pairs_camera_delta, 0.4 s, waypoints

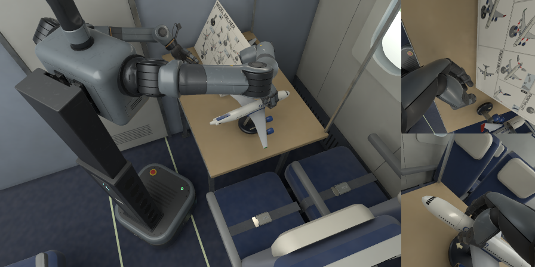R 295 -145 1208, 15 51 84, 54 67 -51, 35, tips 18 19 123, 26 71 125, 6 69 124, -14 43 56. L -21 -349 1369, 83 51 -21, 2 -41 -91, 17, tips 17 -30 124, 25 -63 125, 6 -63 124, -13 -40 67. Base. Camera 1939, -6 -55 -84

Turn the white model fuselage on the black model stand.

R: position x=-5 y=+2 z=-1 rotation rx=+0.6 ry=+1.8 rz=-3.9 grip=-15 thumb thumb_x=+0 thumb_y=+28 thumb_z=-7 index index_x=-1 index_y=-15 index_z=-4 middle middle_x=+0 middle_y=-8 middle_z=-3 ring ring_x=+0 ring_y=+0 ring_z=+0 | L: position x=+1 y=+0 z=+0 rotation rx=+0.0 ry=-0.1 rz=+0.0 thumb thumb_x=+0 thumb_y=+0 thumb_z=+0 index index_x=+0 index_y=+1 index_z=+0 middle middle_x=+0 middle_y=+0 middle_z=+0 ring ring_x=+0 ring_y=+0 ring_z=+0
